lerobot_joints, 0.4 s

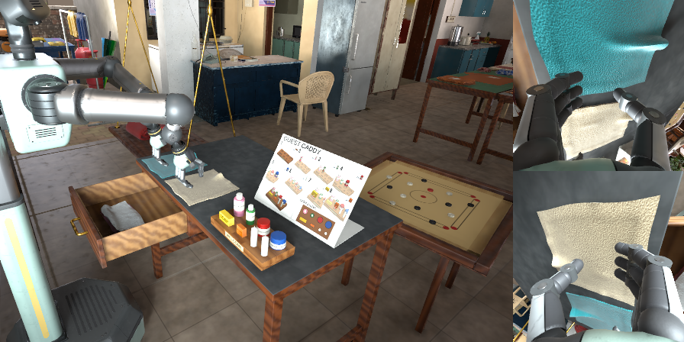R joints 90 38 -111 112 -64 -28 -20, 542 -175 872, 37 -2 -93, -93 0 -37, 48, tips 0 -33 145, 23 32 146, 0 33 147, -23 32 146. L joints 89 22 -109 105 -68 -28 -8, 543 69 873, 37 0 -93, 93 0 37, 47, tips 0 32 145, 23 -31 147, 0 -32 146, -23 -32 147. Torso joints 760. Base. Camera -61 -1347 1565, 56 70 -45, 79 -61 4
{"right_j1.pos": 90.1, "right_j2.pos": 38.3, "right_j3.pos": -111.1, "right_j4.pos": 111.8, "right_j5.pos": -64.0, "right_j6.pos": -28.4, "right_j7.pos": -19.9, "right_grip.pos": 38, "right_thumb_x.pos": 0.0, "right_thumb_y.pos": -32.6, "right_thumb_z.pos": 144.5, "right_index_x.pos": 23.0, "right_index_y.pos": 32.5, "right_index_z.pos": 146.3, "right_middle_x.pos": 0.0, "right_middle_y.pos": 32.7, "right_middle_z.pos": 146.5, "right_ring_x.pos": -23.0, "right_ring_y.pos": 32.2, "right_ring_z.pos": 146.2, "left_j1.pos": 89.3, "left_j2.pos": 21.7, "left_j3.pos": -109.3, "left_j4.pos": 105.4, "left_j5.pos": -67.9, "left_j6.pos": -27.7, "left_j7.pos": -8.3, "left_grip.pos": 37, "left_thumb_x.pos": 0.0, "left_thumb_y.pos": 32.2, "left_thumb_z.pos": 144.6, "left_index_x.pos": 23.0, "left_index_y.pos": -31.4, "left_index_z.pos": 146.7, "left_middle_x.pos": 0.0, "left_middle_y.pos": -32.1, "left_middle_z.pos": 146.4, "left_ring_x.pos": -23.0, "left_ring_y.pos": -32.1, "left_ring_z.pos": 146.6, "t1.pos": 760.4, "forward.pos": 0.0, "left.pos": 0.0, "turn_left.pos": 0.0}

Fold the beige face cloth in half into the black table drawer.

{"right_j1.pos": 91.1, "right_j2.pos": 37.5, "right_j3.pos": -109.6, "right_j4.pos": 98.2, "right_j5.pos": -66.6, "right_j6.pos": -11.5, "right_j7.pos": -29.9, "right_grip.pos": 36, "right_thumb_x.pos": 0.0, "right_thumb_y.pos": -32.7, "right_thumb_z.pos": 145.0, "right_index_x.pos": 23.0, "right_index_y.pos": 31.1, "right_index_z.pos": 146.5, "right_middle_x.pos": 0.0, "right_middle_y.pos": 30.4, "right_middle_z.pos": 147.3, "right_ring_x.pos": -23.0, "right_ring_y.pos": 30.8, "right_ring_z.pos": 146.5, "left_j1.pos": 88.8, "left_j2.pos": 8.7, "left_j3.pos": -106.3, "left_j4.pos": 82.8, "left_j5.pos": -70.2, "left_j6.pos": -9.8, "left_j7.pos": -16.0, "left_grip.pos": 36, "left_thumb_x.pos": 0.0, "left_thumb_y.pos": 33.0, "left_thumb_z.pos": 144.9, "left_index_x.pos": 23.0, "left_index_y.pos": -30.6, "left_index_z.pos": 146.7, "left_middle_x.pos": 0.0, "left_middle_y.pos": -30.7, "left_middle_z.pos": 146.3, "left_ring_x.pos": -23.0, "left_ring_y.pos": -30.1, "left_ring_z.pos": 146.6, "t1.pos": 760.4, "forward.pos": 0.1, "left.pos": -0.2, "turn_left.pos": 0.0}
